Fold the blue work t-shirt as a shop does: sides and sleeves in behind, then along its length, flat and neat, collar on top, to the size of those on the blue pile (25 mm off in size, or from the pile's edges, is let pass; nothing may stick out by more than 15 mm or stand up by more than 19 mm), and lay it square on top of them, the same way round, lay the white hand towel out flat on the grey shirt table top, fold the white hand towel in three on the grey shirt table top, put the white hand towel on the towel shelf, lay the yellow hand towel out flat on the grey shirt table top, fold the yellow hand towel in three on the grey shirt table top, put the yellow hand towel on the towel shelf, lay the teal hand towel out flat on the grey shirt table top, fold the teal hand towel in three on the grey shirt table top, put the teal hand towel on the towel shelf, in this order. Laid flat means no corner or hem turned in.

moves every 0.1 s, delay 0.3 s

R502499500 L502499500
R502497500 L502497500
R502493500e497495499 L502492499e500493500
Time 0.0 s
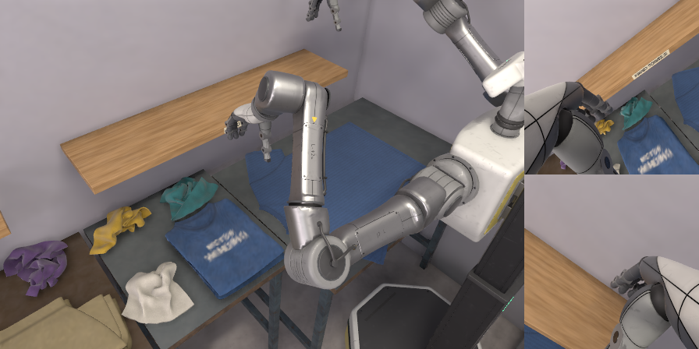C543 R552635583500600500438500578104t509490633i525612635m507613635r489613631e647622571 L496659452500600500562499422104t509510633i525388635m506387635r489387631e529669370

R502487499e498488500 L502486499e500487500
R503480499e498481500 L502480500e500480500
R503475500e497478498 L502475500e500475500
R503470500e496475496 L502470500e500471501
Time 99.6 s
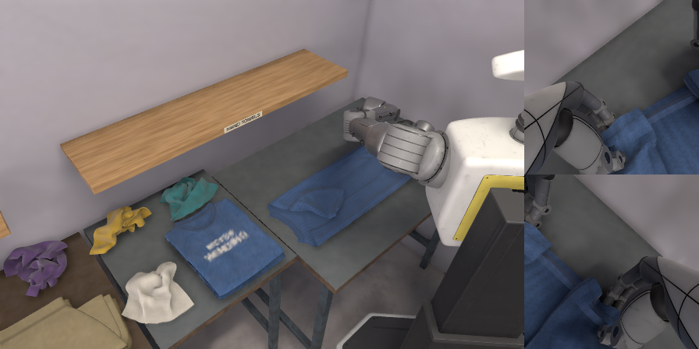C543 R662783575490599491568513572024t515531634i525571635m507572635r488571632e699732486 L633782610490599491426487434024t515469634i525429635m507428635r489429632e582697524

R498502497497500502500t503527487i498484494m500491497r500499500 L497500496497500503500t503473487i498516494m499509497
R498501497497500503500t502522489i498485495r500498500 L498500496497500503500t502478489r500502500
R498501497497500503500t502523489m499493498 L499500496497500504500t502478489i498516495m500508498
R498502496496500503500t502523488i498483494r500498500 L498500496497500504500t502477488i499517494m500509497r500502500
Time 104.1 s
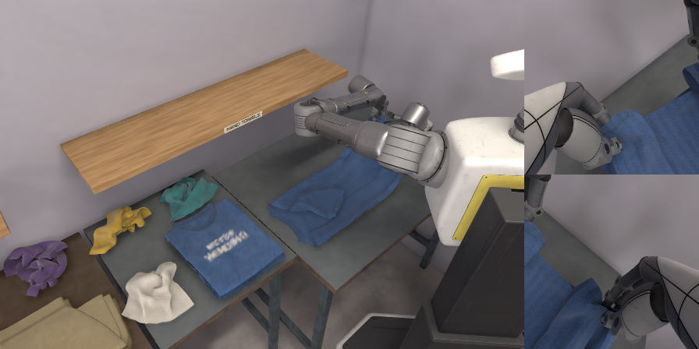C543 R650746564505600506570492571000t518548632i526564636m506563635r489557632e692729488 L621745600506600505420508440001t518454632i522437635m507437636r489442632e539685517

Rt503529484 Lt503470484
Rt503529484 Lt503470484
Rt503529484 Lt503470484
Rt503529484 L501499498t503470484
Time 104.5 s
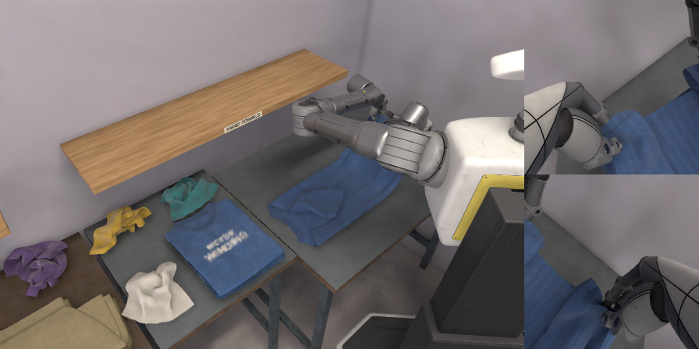C543 R650745564506600507570491571000t518548632i526564636m506563635r489557632e691730488 L621745600506600505420508440001t518454632i522437635m507437636r489442632e539685517

Rt503529484 L503498498t503470484
Rt503529484 Lt503470484
Rt503529484 Lt503470484
Rt503529484 Lt503470484
Rt503529484 Lt503470484
Rt503529484 Lt503470484
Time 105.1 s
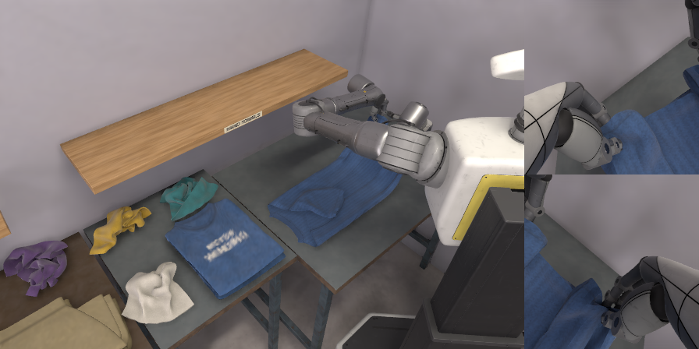C543 R650745564506600507570491571000t518548632i526564636m506563635r489557632e691730488 L621744600506600505420508440001t518454632i522437635m507437636r489442632e539685517

Rt503529484 Lt503470484 B499501500
Rt503529484 Lt503470484 B496504500
Rt503529484 Lt503470484 B490510500
Rt503529484 Lt503470484 B483517500
Rt503529484 Lt503470484 B477524500
Rt503529484 Lt503470484 B471530501
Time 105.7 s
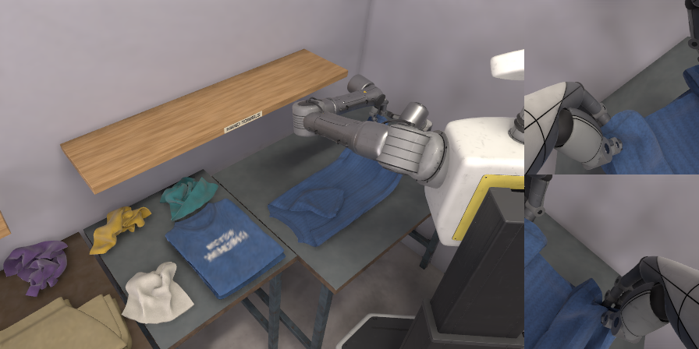C543 R648745563505600507570492571000t518548632i526564636m506563635r489557632e689730486 L620745598506600505420508440001t518454632i522437635m507437636r489442632e537685515

Rt503529484 Lt503470484 B465535501
Rt503529484 Lt503470484 B460540501
Rt503529484 Lt503470484 B456545501
Rt503529484 Lt503470484 B453548501
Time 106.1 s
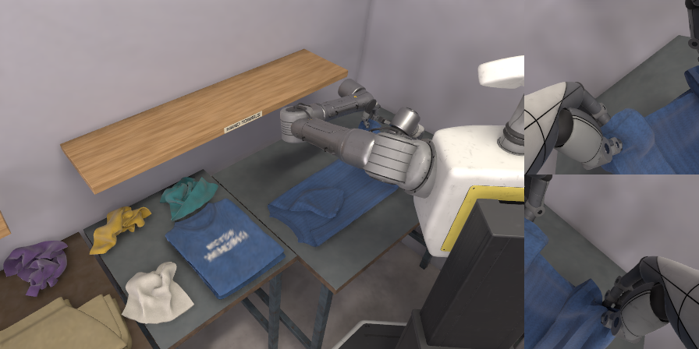C543 R635745552505600507570491571000t518548632i526564636m506563635r489557632e676730476 L607744587506600505420508440001t518454632i522437635m507437636r489442632e525685504

Rt503529484 Lt503470484 B450550501
Rt503529484 Lt503470484 B449552501
Rt503529484 Lt503470484 B448553501
Rt503529484 Lt503470484 B449553501
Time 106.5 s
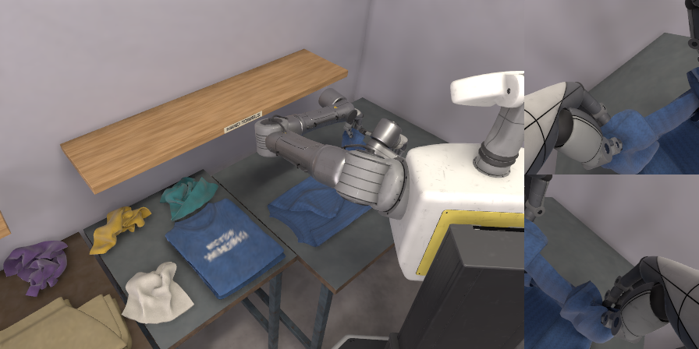C543 R614745534506600507570491571000t518548632i526564636m506563635r489557632e656730459 L586744570506600505421508440001t518454632i522437635m507437636r489442632e504685487

Rt503529484 Lt503470484 B450551501
Rt503529484 Lt503470484 B451549501
Rt503529484 Lt503470484 B454546501
Rt503529484 Lt503470484 B458543501
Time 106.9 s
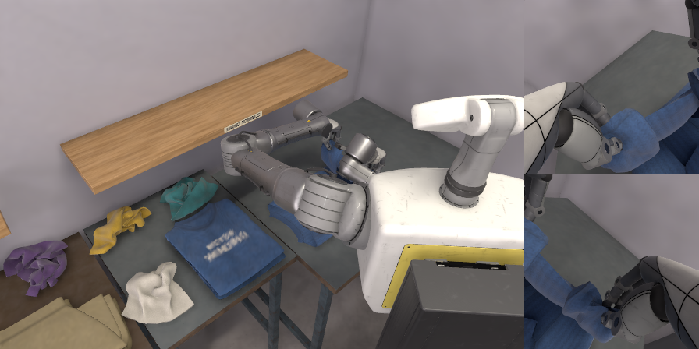C543 R590745515506600507569491572000t518548632i526564636m506563635r489557632e632730439 L562744550506600505421508440001t518454632i522437635m507437636r489442632e481685467

Rt503529484 Lt503470484 B463538501
Rt503529484 Lt503470484 B467533500
Rt503529484 Lt503470484 B473528500
Rt503529484 Lt503470484 B479522500
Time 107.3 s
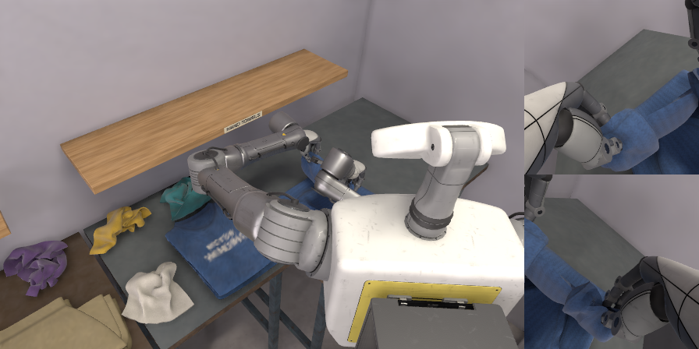C543 R571745498506600507569491572000t518548632i526565636m506563635r489557632e613730423 L542744534506600505421508439001t518454632i522437635m507437636r489442632e462685451

Rt503529484 Lt503470484 B486514501
Rt503529484 Lt503470484 B492507500
Rt503529484 Lt503470484
Rt503529484 Lt503470484
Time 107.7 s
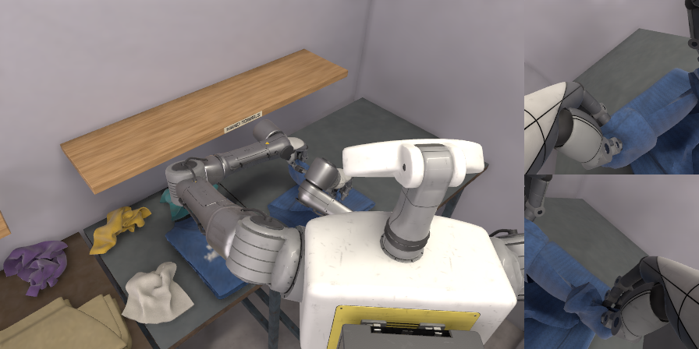C543 R561745490506600507569491572000t518548632i526564636m506563635r489557632e603730415 L532744525507600505421508439001t518454632i522437635m507437636r489442632e452685442

Rt503529484 Lt503470484
Rt503529484 Lt503470484
Rt503529484 Lt503470484
Rt503529484 Lt503470484
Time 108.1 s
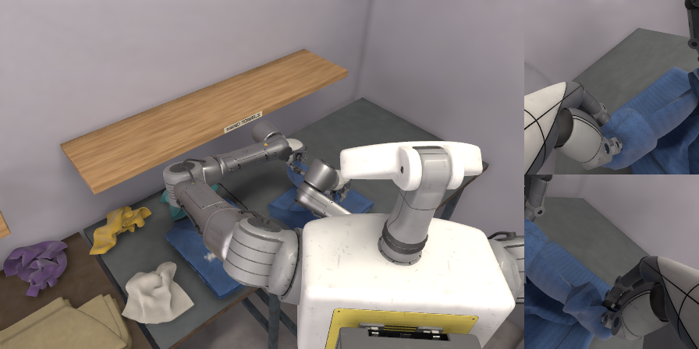C543 R561745490505600507569491572000t518548632i526564636m506563635r489557632e603730414 L533745525506600505421508439001t518454632i522437635m507437636r489442632e451685441

Rt503529484 Lt503470484
Rt503529484 Lt503470484
Rt503529484 Lt503470484
Rt503529484 Lt503470484
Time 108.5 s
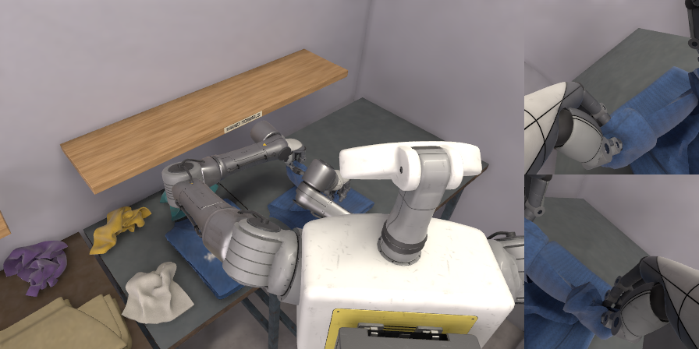C543 R561745490506600507569491572000t518548632i526564636m506563635r489557632e603730414 L532744525506600505421508439001t518454632i522437635m507437636r489442632e451685441

Rt503529484 Lt503470484
R500499498501500499500t503529484 L500499498501500499500t503470484
R499501497502500499500t503529484 L499501498t503470484
R498503497503500498500t503529484 L498503497502500497500t503470484
R497504496504500496500t503529484e504498503 L497505495504500495500t503470484
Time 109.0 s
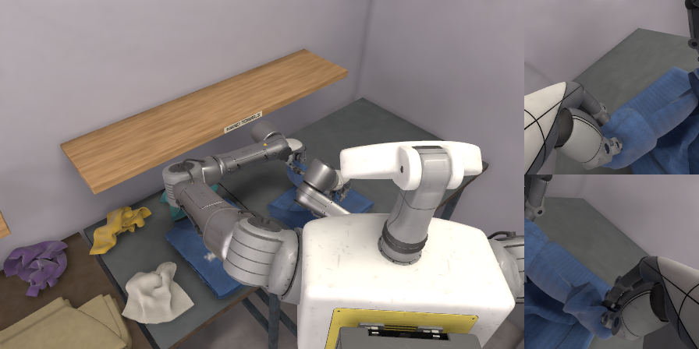C543 R561745490506600507569491572000t518548632i526564636m506563635r489557632e603730414 L532744525506600505421508439001t518454632i522437635m507437636r489442632e451685441

R496507495505500495500t503529484e506497505 L494508494505500494500t503470484
R495509494506500494500t503529484e505498504 L493509495506500493500t503470484
R495511494507500494500t503529484e502499502 L494511495506501493500t503470484
R494511494507500494500t503529484e500499502 L495513494506501493500t503470484i499522490
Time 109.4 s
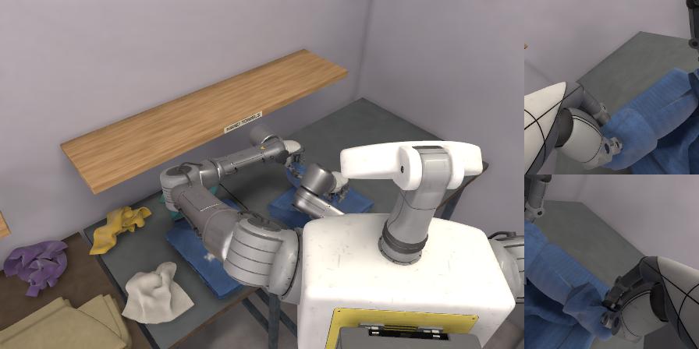C543 R560747489510599512569485571000t518548632i526565636m506563635r489557632e604729414 L531746524512599509421515440001t518453632i522437635m507437636r489442632e447688437

R495512495506500494500t503529484e500498503 L495514494506500493500t503470484
R494512494506500494500t503529484e498498502 L494514494506500493500t503470484
R495513494506500494500t503529484e497498502 L494514494506500493500t503470484r500501500
R495515494507500495500t503529485e496498501 L494515494506500492500t503470484i503522491
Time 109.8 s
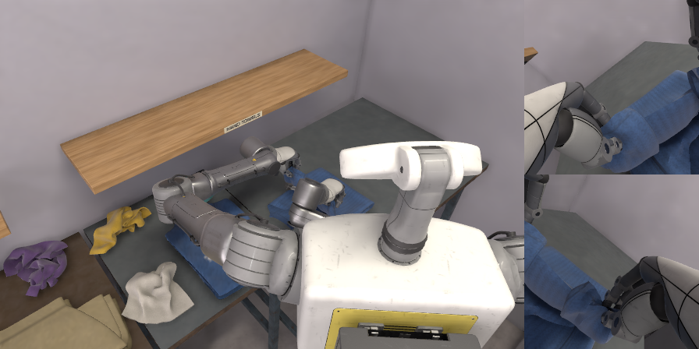C543 R557751487519596521567472569000t518548632i526565636m506563635r489557632e605729415 L529751523521596517423527442001t518453632i519437635m507437636r489442632e443694432

R495516495507500495500t503529485e496497502 L494516494505500492500t503470484
R494516495506500494500t503528485e493496503 L493516495505501493500t503470484e497499497
R494517494506500494500t503529484i495476490m499488494e491496503 L493517495506500493500t503470484e499505496
R493518493506500494500t503529484e489497501 L493518494506500493500t503470484r500502499e503521487
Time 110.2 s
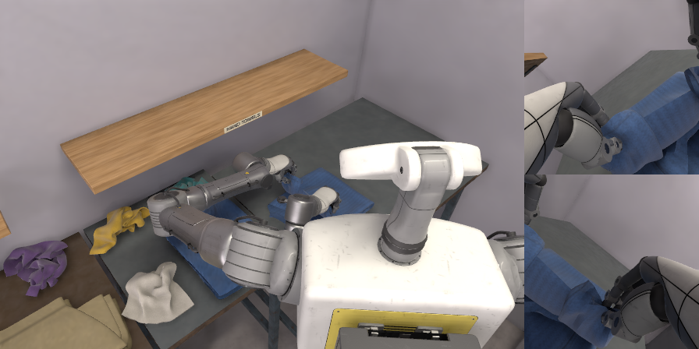C543 R555757486527592530564460566000t518549632i526565636m506564636r489557632e604729415 L526757521532592524427540445000t518453632i522437635m507437636r489442632e441698427

R493518493506500494500t503529484i498475489e487498499 L494519492505500493500t503470484e509539478
R493518493506500495500t503529484e485498499 L495519492505500493500t503470484e515547473
R494517493506500496500t503528484e486497499 L495518493505500494500t503470484r500501500
R497515495505500496500t503529484i490481492m500489495r500499500e488496500 L495516495504500495500t503470484
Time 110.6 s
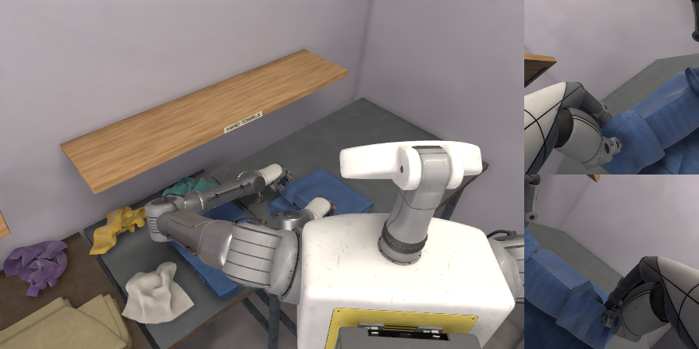C543 R552765484536586537560448561000t518549632i519566636m505562635r489557632e600728415 L523765520541586531431551449000t518453632i525438635m507436636r489443632e441706421

R498511496503500497500t503529484e490496501 L497512496503500497500t503470484
R499506498t503529484e493497501 L499507497502500498500t503470484
R500502498500500500500t503528484i495477490e496498501 L500502498t503470484
Rt503528484 Lt503470484
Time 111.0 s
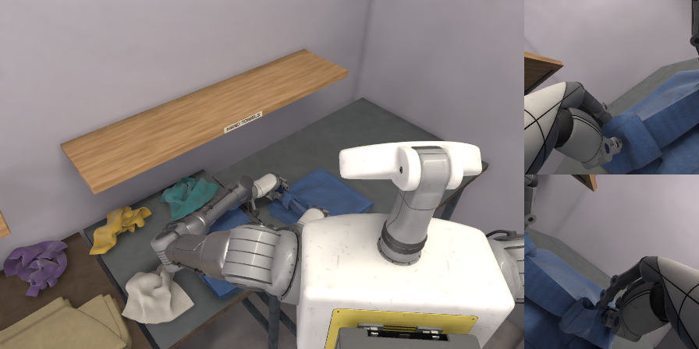C543 R550772482542580544556439557000t519549632i528563636m505562635r489556632e595727415 L521772518548580536436560452000t518453632i525438635m508436636r489443632e447720413

Rt503528484 Lt503470484
Rt503528484 L501498500t503470484
Rt503528484 Lt503470484
Rt503528484 Lt503470484
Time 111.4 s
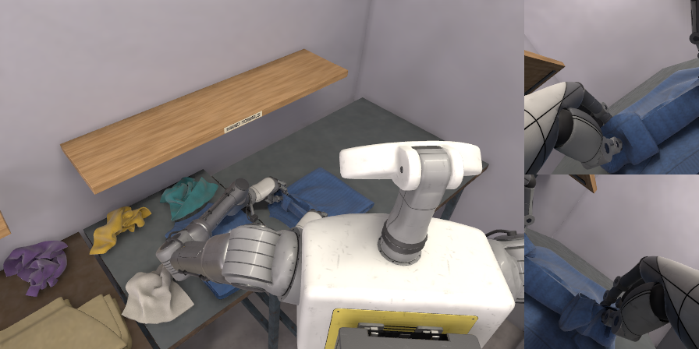C543 R550773482542579545555439556000t519550632i529562636m505562635r489556632e594726415 L521774518549579537437561452000t518453632i525438635m508436636r489443632e448721412

Rt503528484 Lt503470484
R501499499499500501500t503527485i493479491 L501498499499500502500t503471485
R501499500495500505500t501517492i494485494m501492497r500502500e506496508 L502498499496500506500t502481492i498515494m499510496r500499500
R502499500491500509500t499499500i495494498m501498499r500505500e512492513 L502497500493501511500t499498499i499505498m499504498r500495500
R502499500489500511500t498488503i495502500m501503500r500509500e515490515 L502497500491501513500t498509502i500498500m499499499r500492499
